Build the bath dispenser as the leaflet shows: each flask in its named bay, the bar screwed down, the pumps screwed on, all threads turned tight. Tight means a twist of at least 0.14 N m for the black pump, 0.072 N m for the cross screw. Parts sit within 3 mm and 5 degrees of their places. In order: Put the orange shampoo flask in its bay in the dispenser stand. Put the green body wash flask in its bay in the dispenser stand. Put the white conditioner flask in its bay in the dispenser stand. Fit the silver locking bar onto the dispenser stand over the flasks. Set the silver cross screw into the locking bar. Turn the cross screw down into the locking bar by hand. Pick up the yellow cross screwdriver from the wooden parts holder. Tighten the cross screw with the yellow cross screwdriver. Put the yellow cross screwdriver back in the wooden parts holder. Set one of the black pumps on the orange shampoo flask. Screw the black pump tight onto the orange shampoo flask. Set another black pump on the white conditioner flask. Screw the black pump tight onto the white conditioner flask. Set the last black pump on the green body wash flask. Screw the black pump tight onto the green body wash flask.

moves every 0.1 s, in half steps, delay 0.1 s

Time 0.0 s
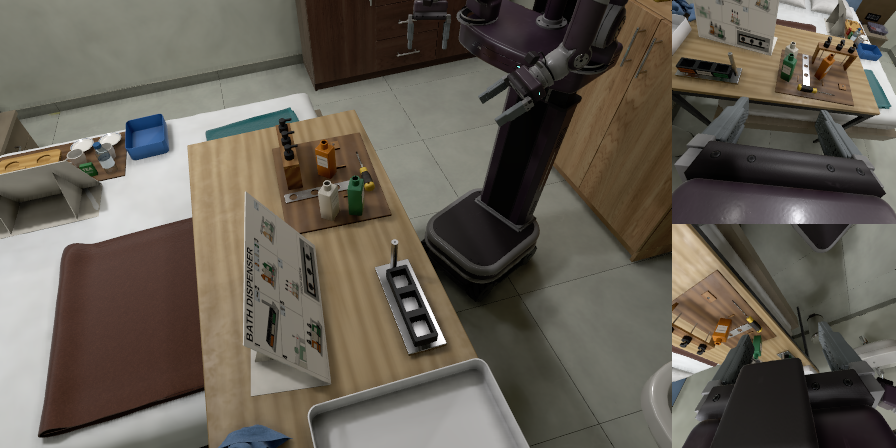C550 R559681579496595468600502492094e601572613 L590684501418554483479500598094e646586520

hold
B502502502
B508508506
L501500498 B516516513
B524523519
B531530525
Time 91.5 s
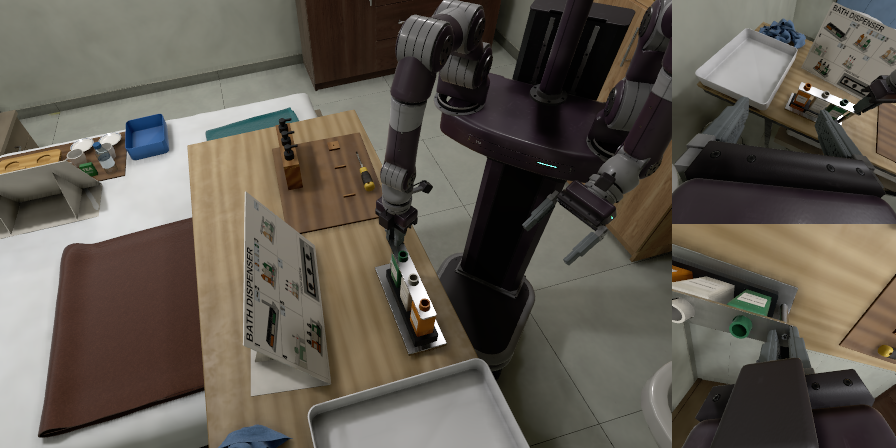C550 R523730431501600500419501558017e535606448 L594685388428554456448500585094e640586426

R502498501498396499500
R501498503499394502500
R501498503499394502500
R501498503500396500500
R501498503500394500500
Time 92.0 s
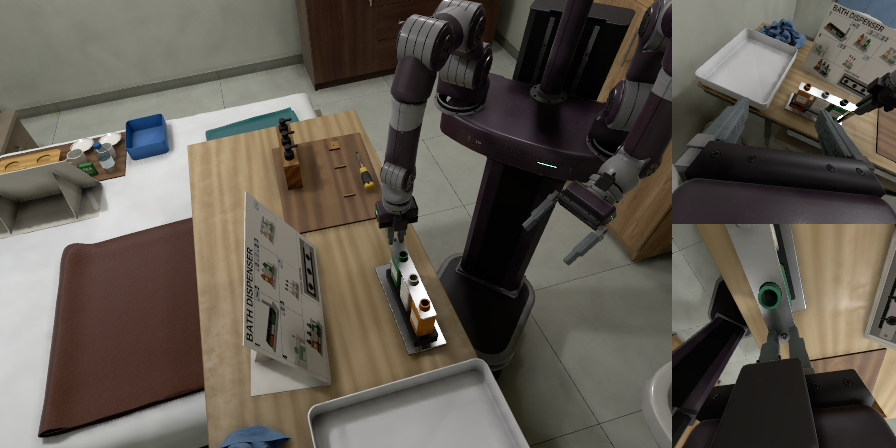C550 R524730431501600500406501466017e535606448 L594685388428554456448500585094e640586426

R502498501500394500500
R502498501500394500500
R501498503497394501500
R501500503497394501500
R501500503500394500500e497500496
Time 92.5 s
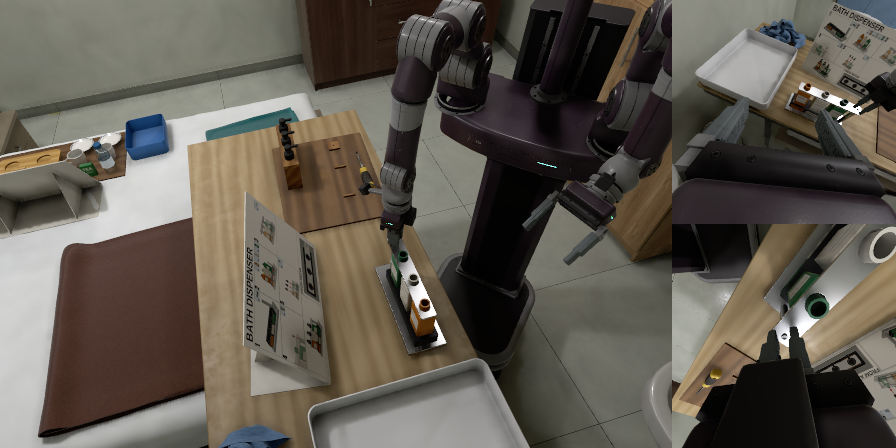C550 R523730431501600500476500403017e535607449 L594685388428554456448500585094e640586426

R502498501500396500500
R502498501500410500500
R502498501500424500500
R501498503500454500500
hold
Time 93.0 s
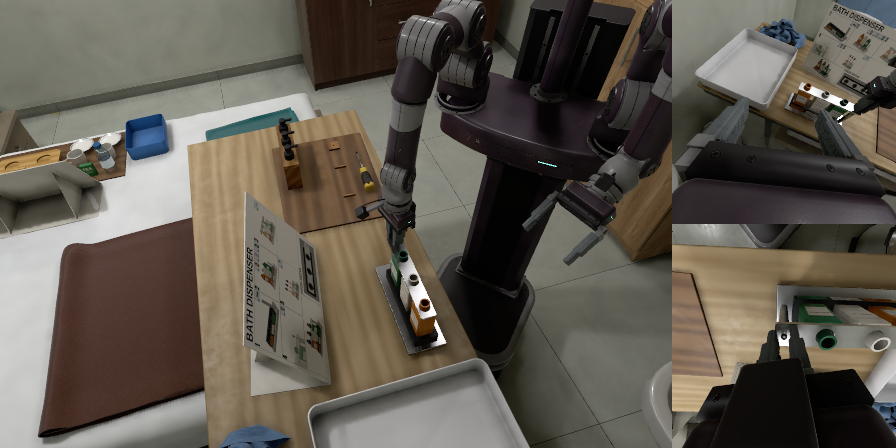C550 R523730431501600501556500417017e535606448 L594685388428554456448500585094e640586425

hold
hold
R502498501500530500483
R502498501500564500500
R501498503499586502500
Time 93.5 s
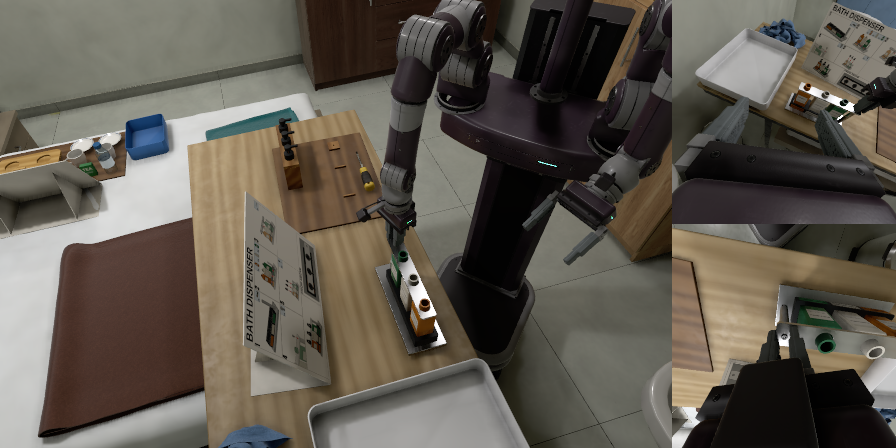C550 R523730431501600501544500410008e535607448 L594685388428554456448500585094e640586425

R501498503499600502500
R501498503500604500500
R501498503501606498500
R501498503500606500500
R501498503500604500500
